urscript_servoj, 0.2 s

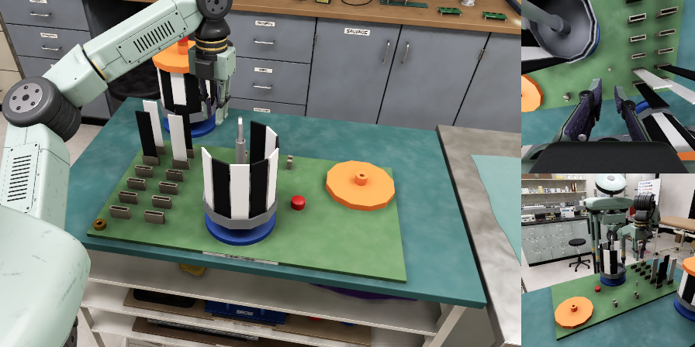R joints -33 112 72 73 71 113 -44, 764 -70 205, -3 0 -100, 6 100 0, 21. Torso joints 602. Base. Camera 43 -368 693, 73 19 -65, 27 -96 3
servoj([-0.5673, 1.9537, 1.2633, 1.2697, 1.2447, 1.9785, -0.7721])
rq_move(210)
set_torso([0.602])
set_base([0.000, 0.000, 0.0000])

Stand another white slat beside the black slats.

servoj([-0.6255, 1.9481, 1.2900, 1.2740, 1.2567, 1.9605, -0.2650])
